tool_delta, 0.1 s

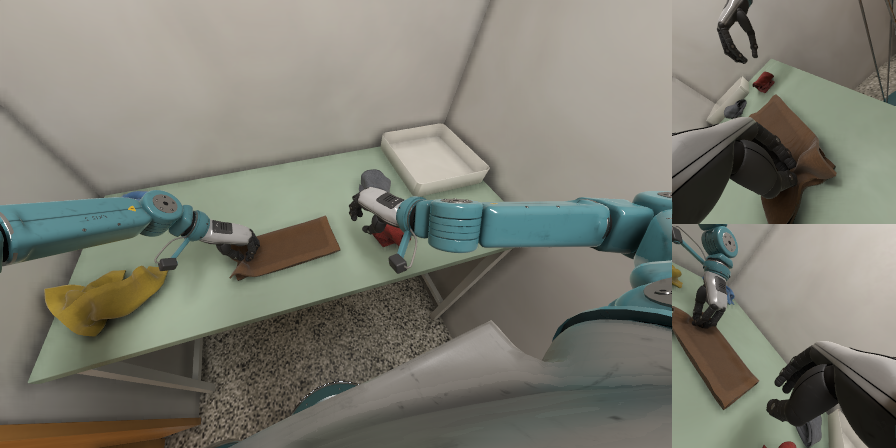R 57 421 335, -20 94 27, -57 -34 75, 20, tips 15 30 124, 21 64 126, 4 65 125. L -231 537 315, 1 100 1, -94 1 -33, 2, tips 13 -35 124, 22 -51 124, 6 -54 125. Base. Head -22 52. Camera 1357, 0 79 62, 100 0 0

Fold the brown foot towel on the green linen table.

R500500500500500500499t500500500i500500500m500500500 L501501504500500500498t506468486i498516492m499511495 B500500500 E501500
